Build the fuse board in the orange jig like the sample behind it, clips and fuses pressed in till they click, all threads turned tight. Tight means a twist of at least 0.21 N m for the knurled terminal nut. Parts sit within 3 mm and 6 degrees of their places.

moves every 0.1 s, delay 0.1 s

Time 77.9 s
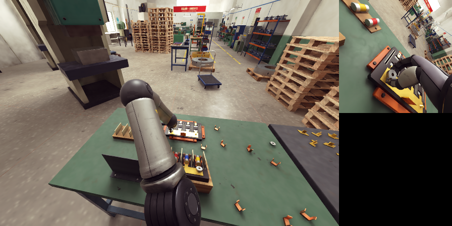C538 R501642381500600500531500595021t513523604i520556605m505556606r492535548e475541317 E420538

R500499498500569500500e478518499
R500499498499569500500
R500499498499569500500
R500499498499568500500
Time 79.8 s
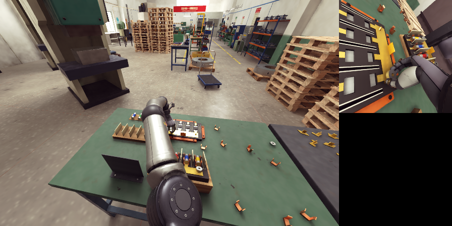C538 R501643381500600500549500413023t512522605i520556605m505557606r492536547e482572332 E420538

R499499498500478500500t500497500i500504500m500504500e487486494
R499500498500457500500t500494500i500506500m500506500r500499502
R499500498500441500500t500495500i500504500r500499504
R500499498500434500500r500499504
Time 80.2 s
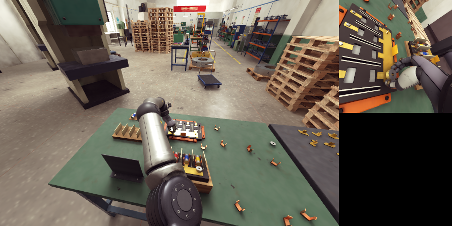C538 R501643381500600500572500430032t512517605i520562605m505562606r492535548e478568330 E420538

R501498498500432499500t500499500m500500499r500499505
R501498498500432499500r500499504
R501498498501432499500e486464476
R500499498500432500500r500500502
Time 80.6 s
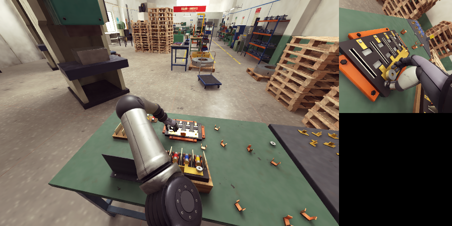C538 R501643381500600500600500500035t512515605i520563605m505563605r492534554e467555321 E420538

R500499498500432500500
R500499498500432500500
R500499499501432500500
R499499499500432501500
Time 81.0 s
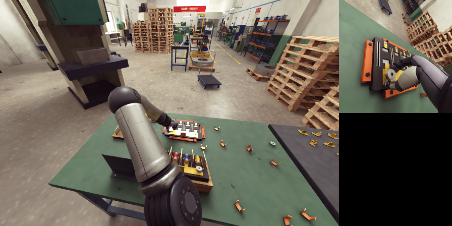C538 R502643381501600500571500571035t512515605i520563605m505563605r492534555e466545316 E420538

R499500499500432501500e541487512
R499500499500432501500
R499500499501432501500
R499500498500432501500
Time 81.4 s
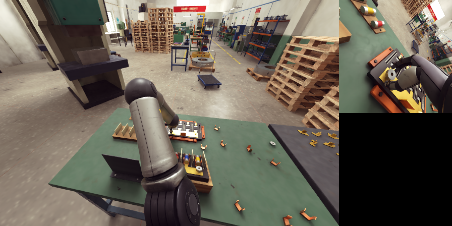C538 R501642381501600500500500600035t512515605i520563605m505563605r492534555e478540318 E420538

R500500498500432500500
R500500498500432500500
R500500498500432500500
R500500498499432500500
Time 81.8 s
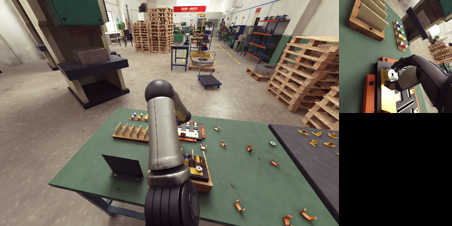C538 R501643381500600501430499571035t512515605i520563605m505563605r492534555e490543324 E420538

R500499498499432500500
R501499498499436500500
R501499498500454500500
R500499498500475500500
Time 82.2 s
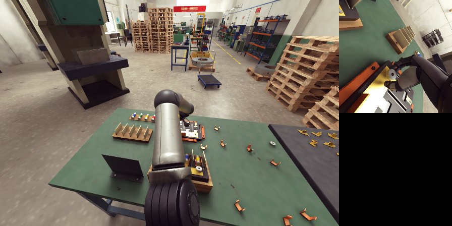C538 R501643381500600500400500503035t512515605i520563605m505563605r492534555e496555330 E420538

hold
hold
hold
hold
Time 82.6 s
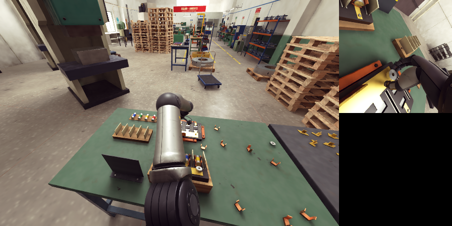C538 R502643381500600500401500489035t512515605i520563605m505563605r492534555e497558331 E420538

Rt500506500i500495500m500496500
hold
Rt500506500i500495500m500496500
R500499499t500506500i500495500m500496500
Rt500505500i500495500m500496500
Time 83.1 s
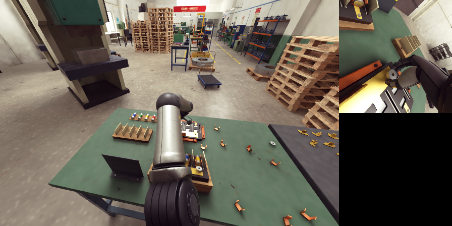C538 R501643381500600500401500489025t512521605i520558605m505559605r492534555e497558331 E420538

Rt500501499i499499500m501500500
Rt501512496i499494498m500495498r500500499
Rt502523492i498489496m500490496r500500497
Rt503528488i498485494m499486494
Rt503527489i498485495
R499499499500511500500i498485495m499486495r500500498
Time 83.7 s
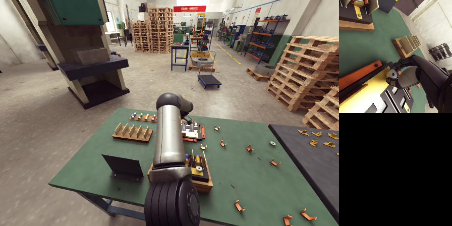C538 R502643381500600500401500489020t513525604i520556605m505558605r492534553e497559331 E420538

R499499499500531500500r500500498e495482493
R499499499500551500500r500500498
R499499499500562500500
R499499499500566500500t503527488r500500498
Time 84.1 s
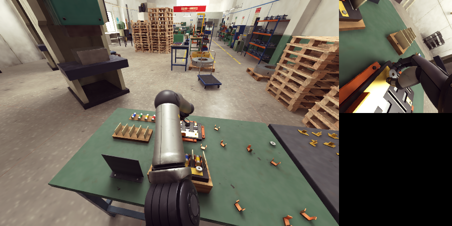C538 R501643381500600500401500516019t513524604i521556605m504557605r492534551e495554330 E420538

R500499499500566500500e472474483
R500499499500566500500
R500499499500566500500r500501498
R500499499500567500500
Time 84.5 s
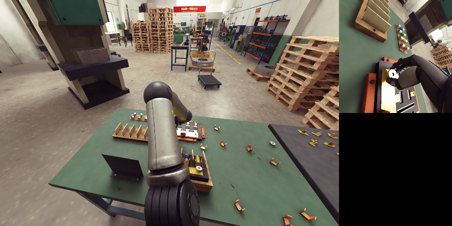C538 R501643381499600500439499580019t513524604i521556605m504557605r492534549e488545324 E420538

R500499499500567500500
R500499499499567500500
R500499499499566500500i497485495r500501499
R500499499500566500500
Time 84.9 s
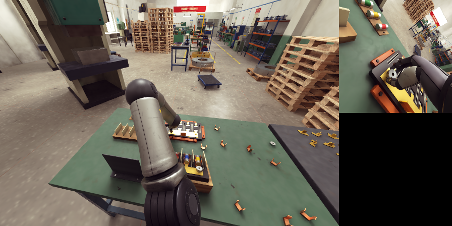C538 R501643381500600501511500599019t513524604i521556605m504556605r492535547e477541318 E420538

R501499499500566500500
R500499499500567500500
R500499498500567500500e489524508
R500499498500567500500
